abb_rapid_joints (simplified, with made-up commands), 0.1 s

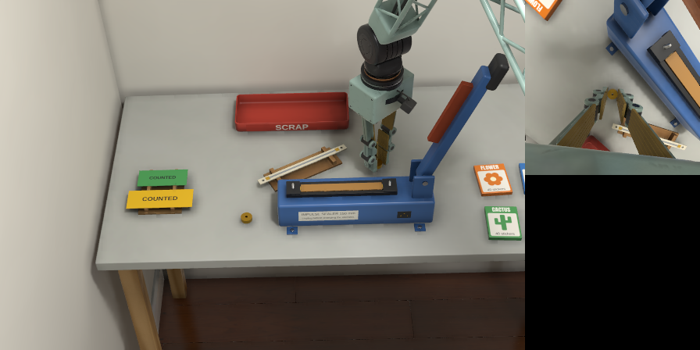R joints 63 49 104 0 26 -13, 383 -685 43, 0 0 -100, 77 64 0, 25. Torso joints 165. Base. Camera 553 740 1486, 5 -69 -72, -100 -1 -5
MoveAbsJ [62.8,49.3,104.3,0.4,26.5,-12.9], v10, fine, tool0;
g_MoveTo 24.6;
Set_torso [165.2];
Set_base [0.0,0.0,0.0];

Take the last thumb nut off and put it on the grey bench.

MoveAbsJ [62.8,50.1,104.3,0.4,25.7,-10.8], v80, fine, tool0;
g_MoveTo 21.8;
Set_base [-0.2,-0.1,0.0];
